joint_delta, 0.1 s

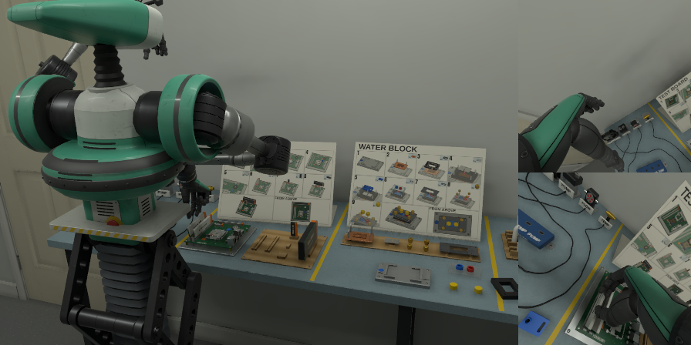R joints 58 21 -91 103 32 -82 88, 374 35 93, -21 1 -98, 98 -2 -21, 22, tips 15 28 125, 23 65 125, 6 65 125, -10 40 66, -22 39 59. L joints 101 37 -54 83 66 -105 36, 532 199 601, 0 0 -100, -100 0 0, 96, tips 15 12 123, 21 -106 124, 4 -106 125, -13 -107 122, -28 -104 102. Torso joints 403. Base. Camera -898 -684 735, 88 33 -33, 33 -94 -5

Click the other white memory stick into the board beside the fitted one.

R494498496494489502506501t500500500i500501500m500500500r500500499l501500500 B500500500
